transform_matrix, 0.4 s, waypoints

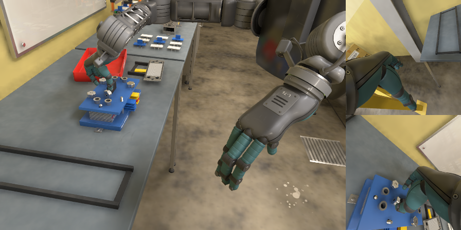R 562 -327 125, -24 -11 -96, 46 -89 -1, 28, tips 15 17 124, 15 76 125, 6 44 74, -10 40 66. L 496 235 229, 0 0 -100, -100 0 0, 96, tips 15 12 123, 21 -106 124, 4 -106 125, -13 -107 122. Base. Camera 792 433 533, -46 -69 -56, -85 53 5
right matrix: 0.858 0.455 -0.238 0.562 0.441 -0.890 -0.114 -0.327 -0.264 -0.008 -0.965 0.125; gripper: 0.028; thumb: 0.015 0.017 0.124; index: 0.015 0.076 0.125; middle: 0.006 0.044 0.074; ring: -0.010 0.040 0.066
left matrix: 0.000 -1.000 0.000 0.496 -1.000 0.000 0.000 0.235 0.000 0.000 -1.000 0.229; gripper: 0.096; thumb: 0.015 0.012 0.123; index: 0.021 -0.106 0.124; middle: 0.004 -0.106 0.125; ring: -0.013 -0.107 0.122
base: 0.000 0.000 0.000

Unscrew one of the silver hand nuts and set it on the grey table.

right matrix: 0.872 0.426 -0.241 0.550 0.413 -0.905 -0.106 -0.329 -0.263 -0.007 -0.965 0.089; thumb: 0.015 0.017 0.125; ring: -0.011 0.040 0.066
